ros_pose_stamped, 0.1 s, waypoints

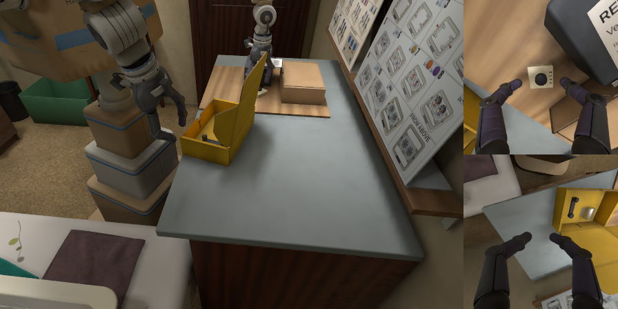R 414 -205 182, 12 27 -96, -8 96 26, 29, tips 0 -23 146, 0 23 147. L 412 302 55, -1 0 -100, 41 91 0, 64, tips 0 40 146, 0 -40 147. Base. Camera 727 -579 535, -32 67 -67, 90 44 1
right_pose: {position: {x: 0.4140, y: -0.2054, z: 0.1817}, orientation: {x: -0.034, y: 0.988, z: 0.135, w: 0.064}}
right_gripper: {position: 0.0294}
right_thumb: {thumb_x: 0.0000, thumb_y: -0.0233, thumb_z: 0.1459}
right_index: {index_x: 0.0000, index_y: 0.0227, index_z: 0.1469}
left_pose: {position: {x: 0.4119, y: 0.3022, z: 0.0553}, orientation: {x: -0.212, y: -0.977, z: -0.001, w: 0.003}}
left_gripper: {position: 0.0640}
left_thumb: {thumb_x: 0.0000, thumb_y: 0.0405, thumb_z: 0.1458}
left_index: {index_x: 0.0000, index_y: -0.0401, index_z: 0.1467}
base: {forward: 0.0000, left: 0.0000, turn_left: 0.000}

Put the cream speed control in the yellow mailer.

right_pose: {position: {x: 0.4139, y: -0.2062, z: 0.1818}, orientation: {x: -0.034, y: 0.988, z: 0.136, w: 0.065}}
right_gripper: {position: 0.0300}
right_thumb: {thumb_x: 0.0000, thumb_y: -0.0239, thumb_z: 0.1464}
right_index: {index_x: 0.0000, index_y: 0.0231, index_z: 0.1470}
left_pose: {position: {x: 0.4126, y: 0.3038, z: 0.0263}, orientation: {x: -0.209, y: -0.978, z: -0.001, w: 0.000}}
left_gripper: {position: 0.0523}
left_thumb: {thumb_x: 0.0000, thumb_y: 0.0340, thumb_z: 0.1458}
left_index: {index_x: 0.0000, index_y: -0.0340, index_z: 0.1467}
